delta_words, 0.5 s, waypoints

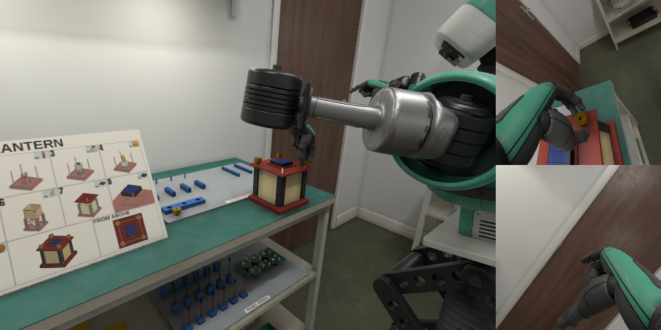R 481 86 1232, -40 76 51, -47 -65 60, 72, tips 16 -12 123, 15 106 123, 6 44 74, -10 40 66, -21 39 59. L 197 258 890, 1 100 0, -50 0 -87, 28, tips 13 -25 124, 24 -69 125, 7 -68 125, -10 -43 56, -22 -42 51. Base. Camera 416, 1 30 95, 100 -4 0

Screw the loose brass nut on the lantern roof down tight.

R right 0 close 1t500500500m500500500l500500500 L right 2 down 1 near 1 ccw 52 open 1t501500500i499500500m500499501r500502507l501502506 B500500500
